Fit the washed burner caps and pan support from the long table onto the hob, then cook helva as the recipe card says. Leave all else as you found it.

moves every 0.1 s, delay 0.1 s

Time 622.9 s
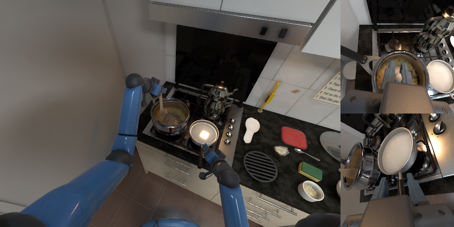C550 R550679341493557582576556467042e554650213 L494638403547567557577500436014e455634301 E500550

L522500472
L528500476
L532500482
L534499489
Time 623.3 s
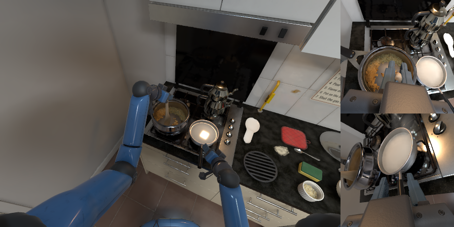C550 R549679341493557582576556467042e554650213 L504638394547567557577500436014e459638294 E500550

L534499496
L531500505
L527500512
L519499519
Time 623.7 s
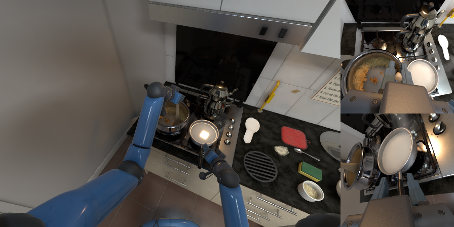C550 R549679341493557582576556467042e554650213 L518638396547567557577500436014e465636296 E500550

L513499525
L504499530
L496499532
L486499533
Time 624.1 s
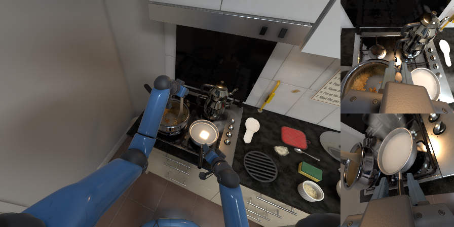C550 R549679341493557582576556467042e554650213 L521638408548567556577500436014e468627305 E500550

L479500532
L472499528
L468499523
L466499517
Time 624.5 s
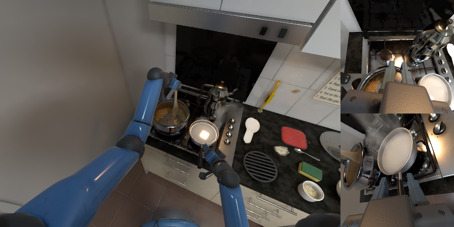C550 R549679341493557582576556467042e554650213 L510638421548567556577500436014e463620313 E500550

L465499510
L466499502
L468500494
L473500486
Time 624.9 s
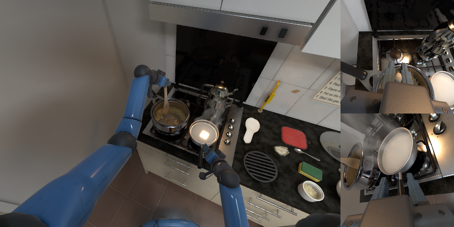C550 R549679341493557582576556467042e554650213 L495637422548567557577500436014e456621313 E500550

L480500480
L488499474
L494499472
L498500482
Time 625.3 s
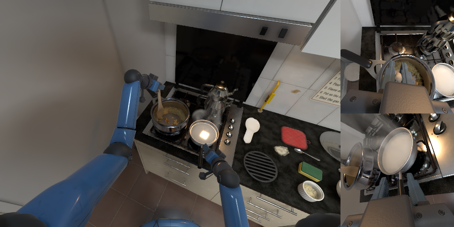C550 R550679341493557582576556467042e554650213 L489637412548567557577500436014e453630306 E500550

hold
L501500500
hold
hold
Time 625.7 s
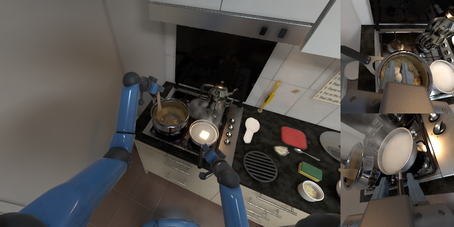C550 R549679341493557582576556467042e554650213 L489638410548567557577500436014e453631305 E500550

hold
hold
hold
hold
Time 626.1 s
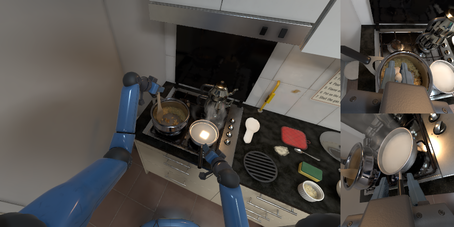C550 R549679341493557582576556467042e554650213 L489637410548567557577500436014e453631305 E500550

hold
hold
hold
hold
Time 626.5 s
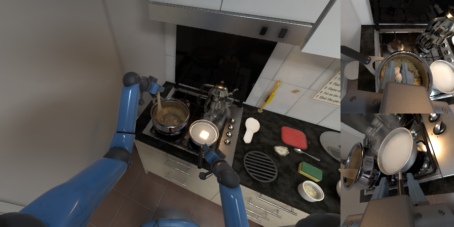C550 R549679341493557582576556467042e554650213 L489638410548567557577500436014e453631305 E500550

hold
hold
hold
hold
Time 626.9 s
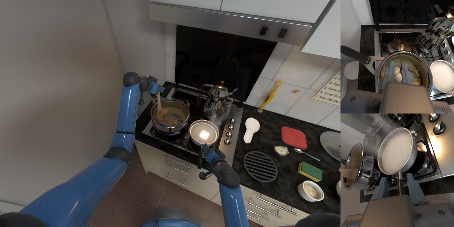C550 R549679341493557582576556467042e554650213 L489637410548567557577500436014e453631305 E500550

hold
hold
L506499485
L513499471501500500500
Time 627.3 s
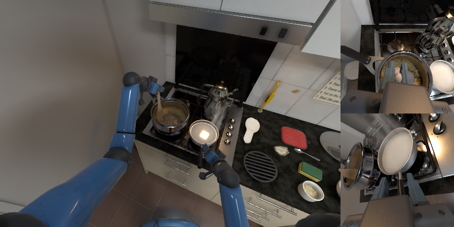C550 R550679341493557582576556467042e554650213 L490638406547567557577500436014e453632303 E500550

L520500467
L526499469
L532499475
L535500483
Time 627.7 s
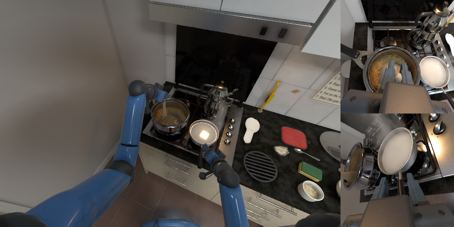C550 R549679341493557582576556467042e554650214 L500637395547567557577501436014e458639295 E500550

L535501491
L534501498
L531500506
L527499512
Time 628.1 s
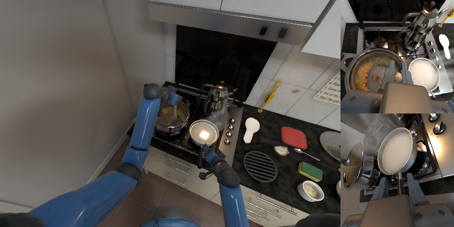C550 R549679341493557582576556467042e554650213 L515638394547567557577500436014e464637294 E500550

L519499519
L513499526
L504499530
L495499532
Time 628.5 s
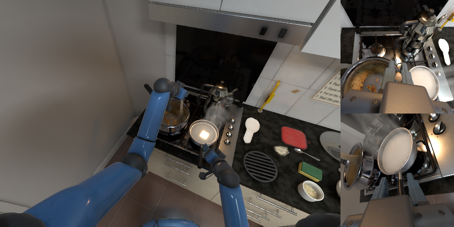C550 R549679341493557582576556467042e554650213 L521638404548567557577500436014e468630302 E500550

L486499533
L479499531
L472499527
L468499523
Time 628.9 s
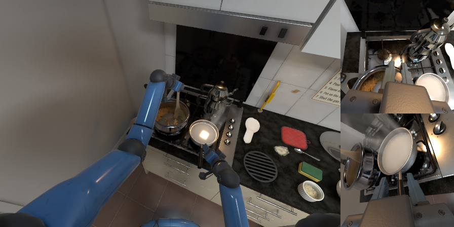C550 R549679341493557582576556467042e554650213 L513638418548567557577500436014e465622311 E500550

L466499516
L466500509
L468499500
L471499493
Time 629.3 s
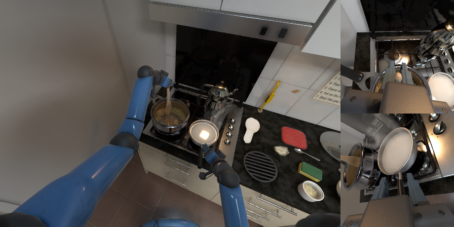C550 R549679341493557582576556467042e554650213 L497637422548567557577500436014e458621313 E500550

L477500485
L484500479
L492500475
L500499472
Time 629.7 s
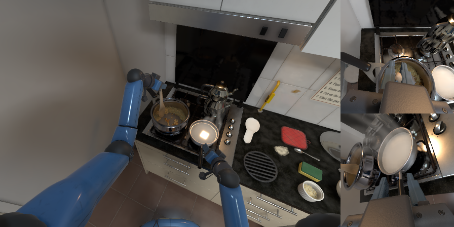C550 R550679341493557582576556467042e554650213 L491637413548567557577500436014e454629307 E500550

L509500472
L516500474
L521500478
L523500483
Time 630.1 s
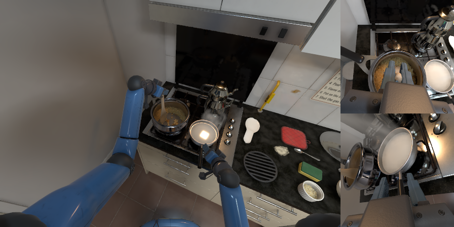C550 R549679341493557582576556467042e554650213 L497637403547567557577501436014e456635299 E500550

L523500490
L522500495
L520499501
L515499505
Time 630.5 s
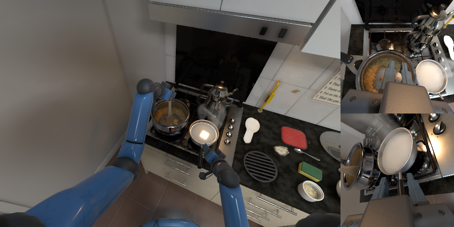C550 R549679341493557582576556467042e554650213 L506637400548567557577500436014e460635298 E500550

L511500508
L507500510
L504499511
L501499510
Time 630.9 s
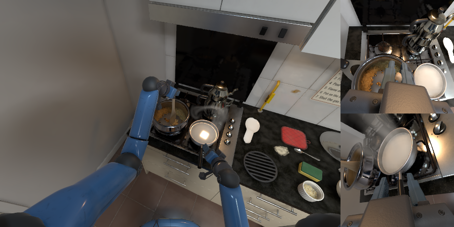C550 R549679341493557582576556467042e554650213 L510638404548567557577500436014e462632301 E500550

L499499510
L498500510
L497499511
L495499511
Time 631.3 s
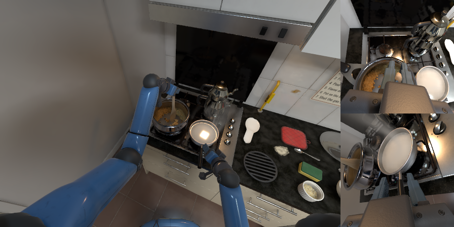C550 R549679341493557582576556467042e554650213 L509637409548567557577500436014e462629305 E500550

L493500512
L490500513
L487499512
L483499510
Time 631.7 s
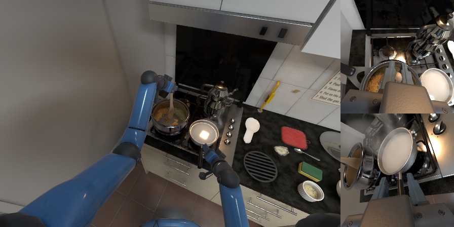C550 R549679341493557582576556467042e554650213 L505638415548567557577500436014e461626308 E500550

L480499507
L478500503
L479500497
L481500491
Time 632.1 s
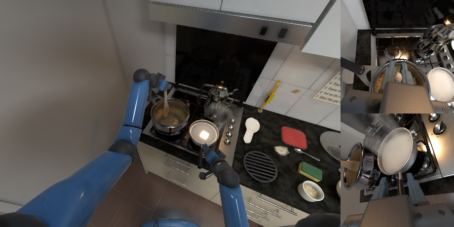C550 R549679341493557582576556467042e554650213 L496638416548567557577500436014e457627309 E500550

L485499485
L491499479
L499499474
L506500471
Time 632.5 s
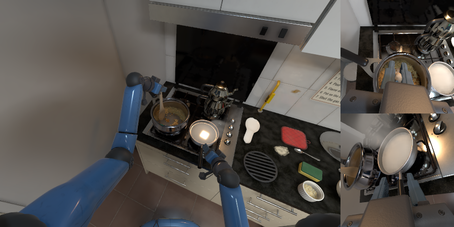C550 R550679341493557582576556467042e554650213 L492637407548567557577500436014e454633302 E500550

L514500471
L522500473
L528500477
L532500482
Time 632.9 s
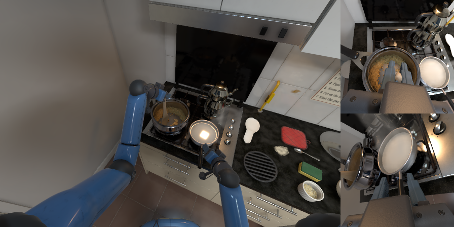C550 R549679341493557582576556467042e554650213 L501637396547567557577501436014e458638295 E500550

L534500489
L534500496
L531500505
L526499512
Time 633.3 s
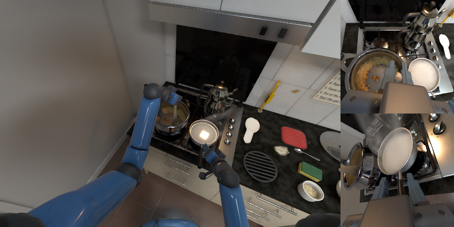C550 R549679341493557582576556467042e554650213 L515638394547567557577500436014e464637295 E500550

L519499519
L513499525
L504499530
L496499532
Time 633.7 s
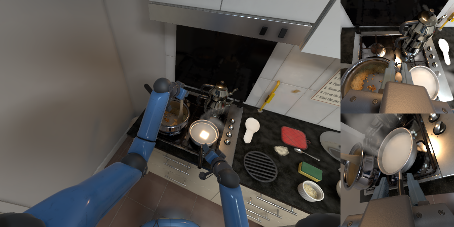C550 R549679341493557582576556467042e554650213 L521637404548567557577500436014e468630302 E500550

L487499533
L479499532
L472499528
L468499523
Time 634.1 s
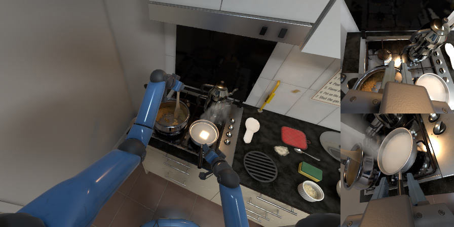C550 R549679341493557582576556467042e554650213 L513638418548567557577500436014e465622311 E500550

L466499517
L465500510
L465499502
L468500494
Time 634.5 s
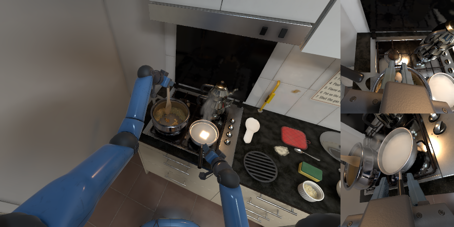C550 R549679341493557582576556467042e554650213 L498637423548567557577500436014e458621314 E500550

L474499486
L480500479
L487500474
L494500472
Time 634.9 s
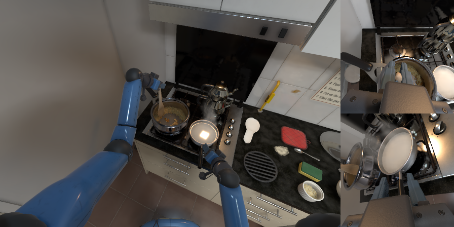C550 R550679341493557582576556467042e554650213 L489637415548567557577500436014e453628307 E500550

L499500482
L501500494
hold
L500500501
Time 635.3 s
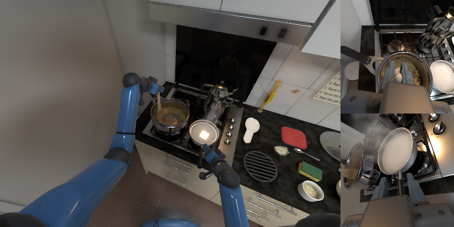C550 R549679341493557582576556467042e554650213 L489637410548567557577500436014e453631304 E500550

hold
hold
hold
hold
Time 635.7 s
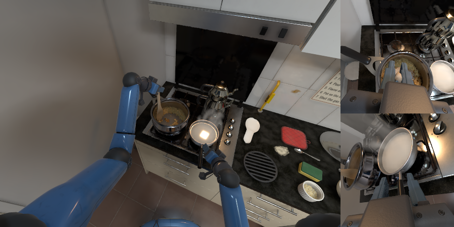C550 R549679341493557582576556467042e554650213 L489637410548567557577500436014e453631304 E500550

hold
hold
hold
hold
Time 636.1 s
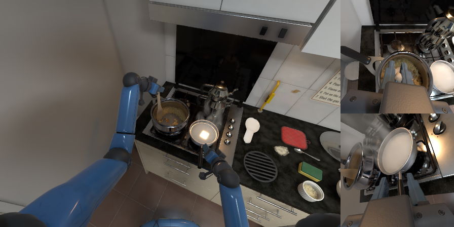C550 R549679341493557582576556467042e554650213 L489637410548567557577500436014e453631304 E500550

L506499485
L513499471
L520500467
L527499470
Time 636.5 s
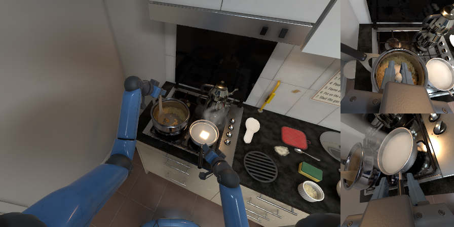C550 R550679341493557582576556467042e554650213 L494637401547567557577501436014e455637298 E500550

L532500475
L534500482
L535500491
L534500498
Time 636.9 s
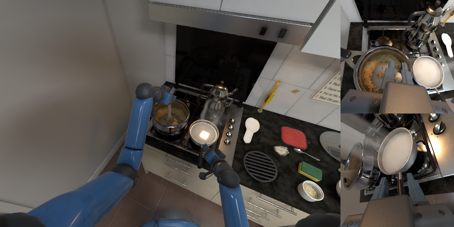C550 R549679341493557582576556467042e554650213 L510637393547567557577501436014e461639293 E500550

L531500506
L527499512
L520499519
L513499525
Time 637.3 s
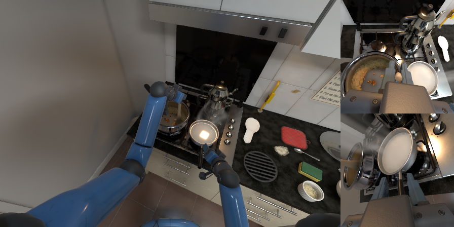C550 R549679341493557582576556467042e554650213 L520637398547567557577500436014e467634298 E500550

L503500530
L495500533
L486499533
L479499532
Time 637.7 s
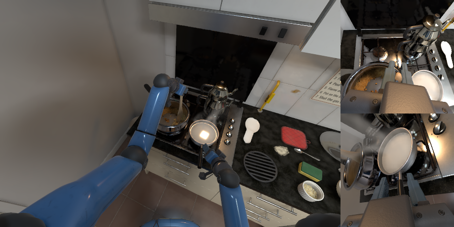C550 R549679341493557582576556467042e554650213 L518638413548567557577500436014e467626307 E500550

L472499528
L468499523
L466499515
L466499508
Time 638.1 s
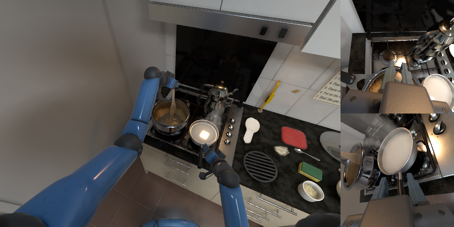C550 R549679341493557582576556467042e554650213 L506638422548567557577500436014e461620313 E500550

L468499500
L471499493
L477500485
L484500479
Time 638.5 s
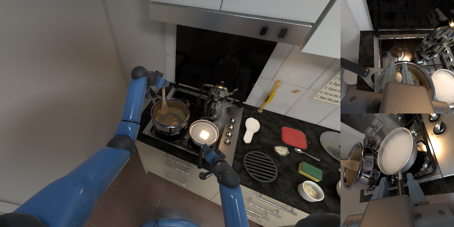C550 R549679341493557582576556467042e554650213 L493637419548567557577500436014e455624311 E500550

L492500475
L500500473
L509500472
L516500474
